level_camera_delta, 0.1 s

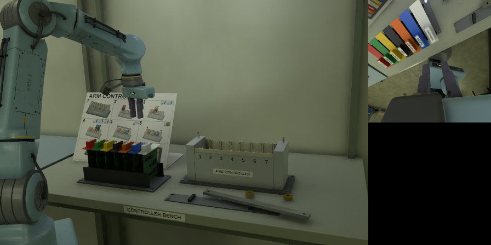R -168 229 1150, 0 100 0, 76 0 -65, 21. Camera 482, -1 23 97, 100 5 0

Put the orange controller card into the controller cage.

R479534528501483500500
